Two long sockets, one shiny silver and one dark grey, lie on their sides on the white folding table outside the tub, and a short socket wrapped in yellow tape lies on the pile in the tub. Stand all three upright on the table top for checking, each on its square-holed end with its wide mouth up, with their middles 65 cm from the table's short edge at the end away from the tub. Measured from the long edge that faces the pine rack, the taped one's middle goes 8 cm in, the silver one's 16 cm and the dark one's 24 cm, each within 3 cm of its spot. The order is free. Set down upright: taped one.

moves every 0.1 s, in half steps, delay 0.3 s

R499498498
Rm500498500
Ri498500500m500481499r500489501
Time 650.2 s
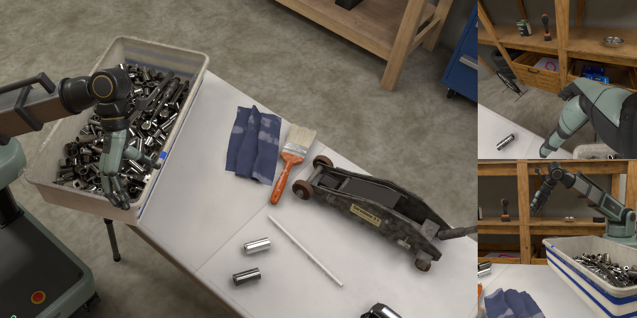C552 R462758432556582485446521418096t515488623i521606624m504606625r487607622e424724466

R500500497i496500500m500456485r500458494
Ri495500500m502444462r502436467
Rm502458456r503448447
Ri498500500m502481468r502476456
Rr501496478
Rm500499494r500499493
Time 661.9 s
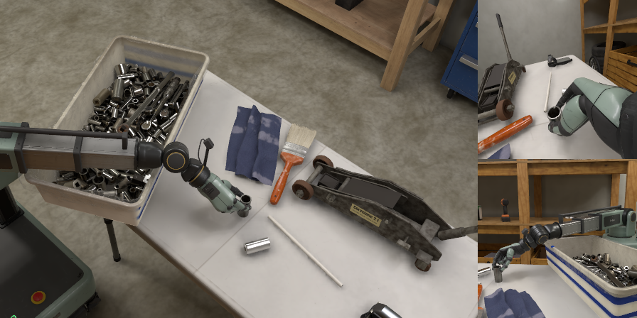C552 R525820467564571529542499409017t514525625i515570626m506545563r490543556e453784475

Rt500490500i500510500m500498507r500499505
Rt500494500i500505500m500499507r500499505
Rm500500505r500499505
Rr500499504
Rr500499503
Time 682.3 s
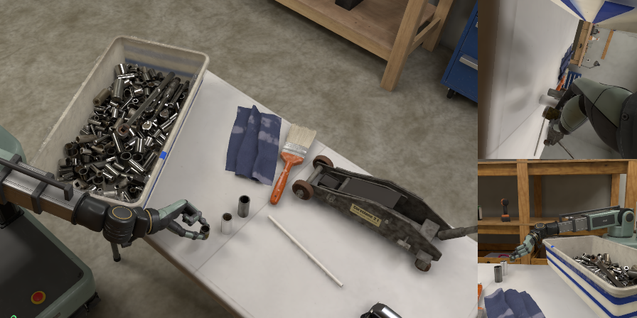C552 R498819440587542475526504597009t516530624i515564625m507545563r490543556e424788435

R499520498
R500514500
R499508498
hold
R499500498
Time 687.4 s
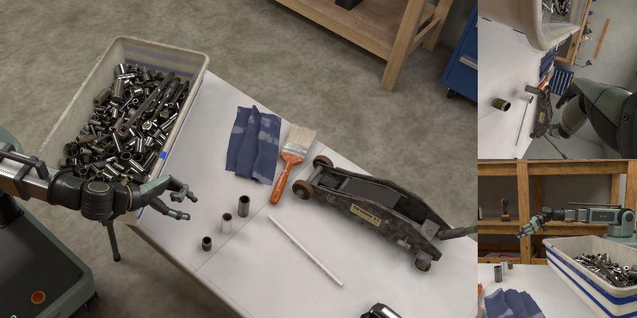C552 R489792442588540475527502596023t515520625i515573626m506543574r490540566e414769436

done
